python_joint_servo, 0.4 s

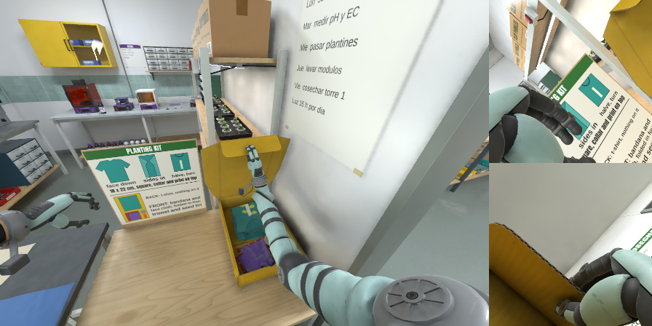R joints 36 7 26 61 -35 72 -6, 611 -324 1234, 88 -3 47, -46 8 88, 0, tips 14 41 102, 18 54 104, 4 53 105. L joints 60 76 -55 114 69 -29 38, 525 176 1200, 39 -31 -87, -68 53 -50, 25, tips 13 -21 104, 18 -58 105, 4 -58 105. Torso joints 379. Base. Head -27 30. Camera 82 -40 1534, 76 -39 -52, -45 -89 1
right.servo_j([0.632, 0.119, 0.450, 1.061, -0.611, 1.256, -0.105])
right.gripper.move(0.000)
right.move_thumb(0.014, 0.041, 0.102)
right.move_index(0.018, 0.054, 0.104)
right.move_middle(0.004, 0.053, 0.105)
left.servo_j([1.042, 1.328, -0.966, 1.994, 1.208, -0.514, 0.661])
left.gripper.move(0.025)
left.move_thumb(0.013, -0.021, 0.104)
left.move_index(0.018, -0.058, 0.105)
left.move_middle(0.004, -0.058, 0.105)
torso.move(0.379)
base.move(0.000, 0.000, 0.000)
head.move(-0.469, 0.525)

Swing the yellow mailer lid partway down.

right.servo_j([0.683, 0.155, 0.444, 0.899, -0.643, 1.456, -0.220])
right.move_thumb(0.015, 0.046, 0.100)
right.move_index(0.017, 0.052, 0.103)
right.move_middle(0.004, 0.042, 0.100)
left.servo_j([1.044, 1.326, -0.968, 1.991, 1.211, -0.514, 0.658])
